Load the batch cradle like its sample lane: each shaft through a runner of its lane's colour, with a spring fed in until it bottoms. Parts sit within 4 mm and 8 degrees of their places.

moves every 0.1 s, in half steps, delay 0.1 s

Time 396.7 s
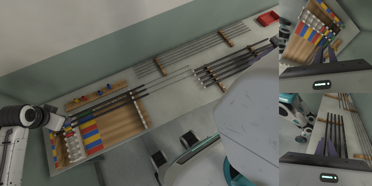C568 R634677357428564473460494591017e665608307 L404652282492598518407486534020e419592196

hold
hold
R502512504
R503526507
R501532506
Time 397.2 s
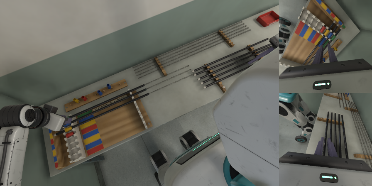C568 R634680357428564473460494591017e664611308 L404651282492598518407486535020e419592196

R501528503
R500524500
R500520500
hold
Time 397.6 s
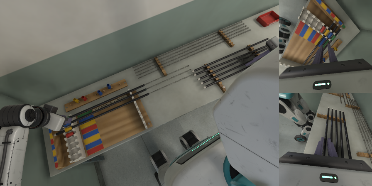C568 R634686358428564473460494591017e662614309 L404651282492598518407486535020e419591196

hold
hold
hold
R500500500500500500483
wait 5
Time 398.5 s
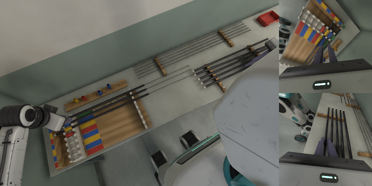C568 R634686358428564473460494591017e662615309 L404651282492598518407486534020e419592196

hold
hold
R500496500
R500478500
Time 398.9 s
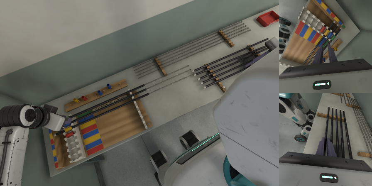C568 R634686358428564473460494591011e662614309 L404651282492598518407486534020e419592196

R499456502
R493436500
R479426496
R446442488498500499500
